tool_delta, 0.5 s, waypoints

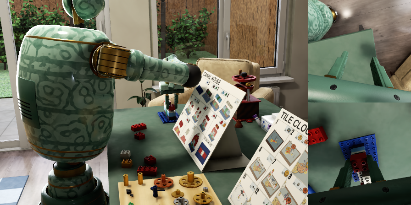R 64 486 1624, -2 99 13, -99 0 -17, 31. L -243 429 1803, -1 100 0, 30 0 95, 48. Base. Camera 560, -1 27 96, 100 4 0

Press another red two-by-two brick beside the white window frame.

R500501502500500500490 L500500500500500500500 B500500500
